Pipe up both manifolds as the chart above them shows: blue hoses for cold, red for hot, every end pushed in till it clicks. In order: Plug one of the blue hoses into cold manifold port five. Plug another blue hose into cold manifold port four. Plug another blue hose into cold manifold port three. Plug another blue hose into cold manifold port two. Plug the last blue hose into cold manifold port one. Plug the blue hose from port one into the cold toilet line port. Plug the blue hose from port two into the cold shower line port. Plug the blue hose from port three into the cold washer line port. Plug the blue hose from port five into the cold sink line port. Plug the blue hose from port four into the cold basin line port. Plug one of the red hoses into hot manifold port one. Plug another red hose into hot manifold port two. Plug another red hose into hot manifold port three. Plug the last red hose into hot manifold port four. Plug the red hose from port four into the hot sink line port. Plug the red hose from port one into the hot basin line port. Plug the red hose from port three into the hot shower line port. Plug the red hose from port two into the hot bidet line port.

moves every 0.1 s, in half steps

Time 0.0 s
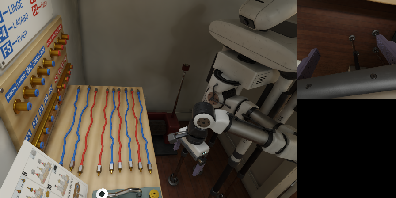C537 R556652361500600501453499588110e644611350

hold
R500494500
R500482500e500482500
R500468500e500466500
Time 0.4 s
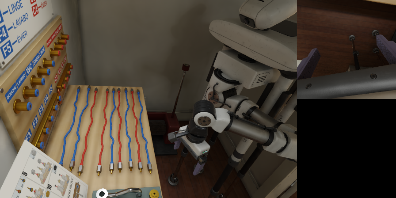C537 R555649361500600501453499588110e644609350

R500462500e500460500
R500472500e500470500
R500486500
hold
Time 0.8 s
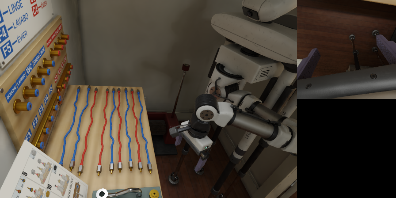C537 R555644361500600501453499588110e644603350

hold
hold
hold
B500499495
B498498483
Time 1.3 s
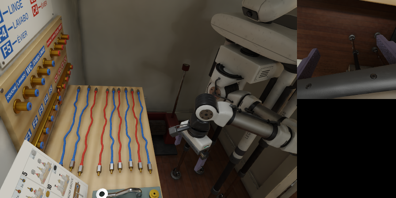C537 R555644361500600501454499589110e643603350

B496496466
B495494450
B494492439
B493491433
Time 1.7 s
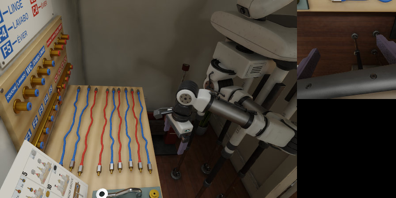C537 R544644378500600501465499594110e630603355

B493491433
B494492438
B495493448
B496495462
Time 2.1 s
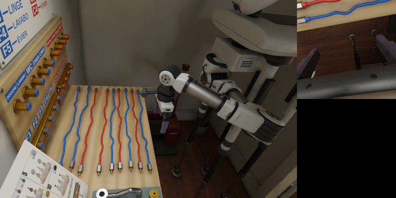C537 R532644405500600501484499599110e613603365

B498498480
hold
hold
hold
